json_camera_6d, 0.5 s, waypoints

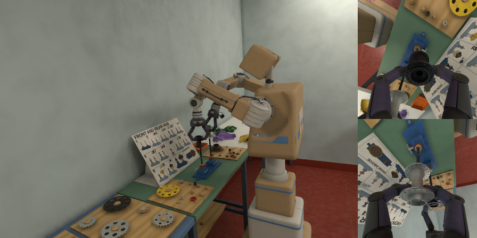R 188 81 1406, -29 96 -1, 46 13 -88, 19, tips 0 -18 130, 0 17 130. L 124 132 1308, 11 97 20, -99 9 7, 19, tips 0 22 130, 0 -14 131. Base. Camera 1426, -11 -97 -20
{"right": {"position": [0.188, 0.081, 1.406], "rotation": [0.840, 0.259, 0.478, 0.459, 0.131, -0.879], "gripper": 0.019, "thumb": [0.000, -0.018, 0.130], "index": [0.000, 0.017, 0.130]}, "left": {"position": [0.124, 0.132, 1.308], "rotation": [-0.046, 0.211, -0.977, -0.993, 0.095, 0.067], "gripper": 0.019, "thumb": [0.000, 0.022, 0.130], "index": [0.000, -0.014, 0.131]}, "base": [0.000, 0.000, 0.000]}

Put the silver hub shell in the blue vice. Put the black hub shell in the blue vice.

{"right": {"position": [0.196, 0.146, 1.419], "rotation": [0.839, 0.259, 0.477, 0.459, 0.130, -0.879], "gripper": 0.004, "thumb": [0.000, -0.011, 0.126], "index": [0.000, 0.003, 0.122]}, "left": {"position": [0.135, 0.194, 1.321], "rotation": [-0.046, 0.205, -0.978, -0.992, 0.103, 0.069], "gripper": 0.004, "thumb": [0.000, 0.013, 0.126], "index": [0.000, 0.001, 0.122]}, "base": [0.000, 0.000, 0.000]}
